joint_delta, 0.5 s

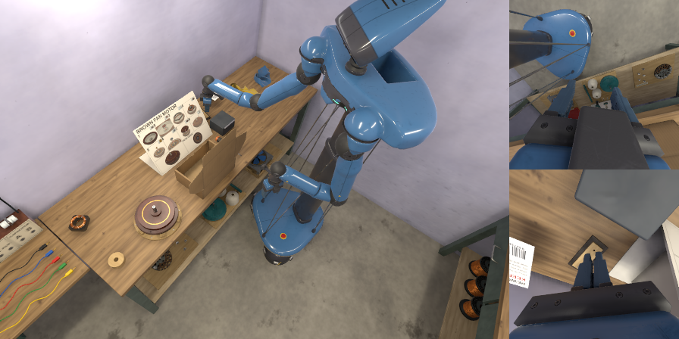R joints 41 30 66 0 -92 -27, 493 -580 81, 5 -4 -100, 24 97 -3, 8. L joints -31 -18 129 0 -110 129, 280 98 97, 0 0 -100, 99 14 0, 68. Torso joints 758. Base. Camera 696 731 1380, -24 -51 -83, -96 27 11

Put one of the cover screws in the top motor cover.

R480303864500430520492
